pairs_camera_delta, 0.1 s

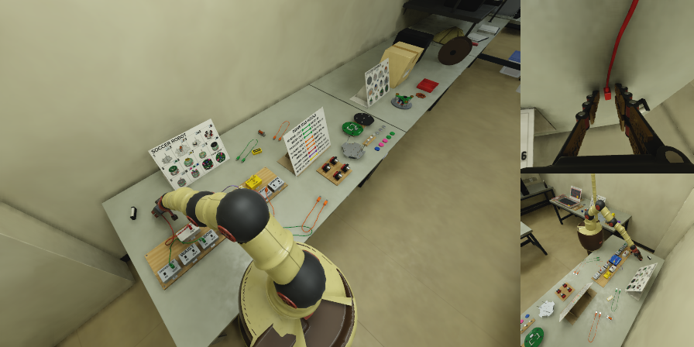R -584 217 1159, -57 32 76, -54 55 -63, 31. Base. Camera 1083, 1 -61 -80

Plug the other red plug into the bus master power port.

position x=+0 y=+0 z=+1 rotation rx=+0.1 ry=+0.1 rz=-0.1 grip=-31 | base forward=+0 left=+0 turn_left=+0.0
